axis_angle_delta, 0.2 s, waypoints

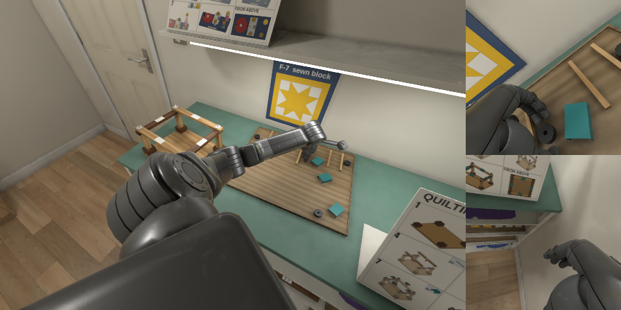R 278 -377 203, -25 5 -97, 95 -16 -26, 96, tips 15 -12 123, 21 106 124, 4 106 125, -13 107 122, -28 104 102. L 581 423 24, 0 0 -100, -82 -57 0, 38, tips 15 -20 124, 23 -73 125, 6 -73 125, -10 -40 66, -21 -39 60. Base. Head 62 46. Camera 30 71 618, 32 62 -72, 88 -47 0

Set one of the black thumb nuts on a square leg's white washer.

right position: 0.0 0.0 0.0; rotation: -0.60 -0.80 0.00 0.1
left position: 0.0 0.0 0.0; gripper: 3.0; thumb: 0.0 -0.4 0.0; index: 0.0 0.5 0.0; middle: 0.0 0.5 0.0; ring: 0.0 0.0 0.0; little: 0.1 0.0 0.0
base: 0.0 0.0 0.0
